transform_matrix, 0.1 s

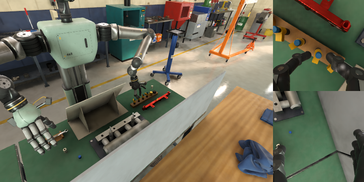R 577 -316 351, 42 27 -87, 90 -26 36, 126, tips 0 -75 145, 23 74 147, 0 74 147, -23 74 147. L 382 343 86, 27 14 -95, 46 -89 0, 28, tips 0 24 145, 23 -102 129, 0 -22 146, -23 -102 129. Base. Camera 1022 -284 833, -58 54 -61, 65 76 5
right matrix: 0.131 0.897 0.422 0.577 0.927 -0.262 0.269 -0.316 0.352 0.355 -0.866 0.351; gripper: 0.126; thumb: 0.000 -0.075 0.145; index: 0.023 0.074 0.147; middle: 0.000 0.074 0.147; ring: -0.023 0.074 0.147
left matrix: 0.842 0.464 0.274 0.382 0.441 -0.886 0.145 0.343 0.310 -0.001 -0.951 0.086; gripper: 0.028; thumb: 0.000 0.024 0.145; index: 0.023 -0.102 0.129; middle: 0.000 -0.022 0.146; ring: -0.023 -0.102 0.129
base: 0.000 0.000 0.000

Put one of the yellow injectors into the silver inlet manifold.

right matrix: 0.131 0.897 0.421 0.578 0.927 -0.262 0.269 -0.316 0.352 0.355 -0.866 0.351
left matrix: 0.842 0.464 0.274 0.381 0.442 -0.886 0.143 0.343 0.309 0.001 -0.951 0.078; middle: 0.000 -0.022 0.147
